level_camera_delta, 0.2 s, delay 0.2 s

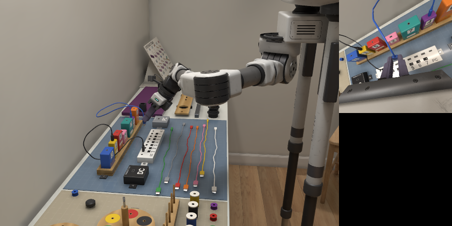R -99 490 1283, -59 80 7, 32 15 94, 14. Base. Camera 1381, -1 34 94, 100 2 0

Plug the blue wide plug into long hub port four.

R512549500520483515486 B500500500
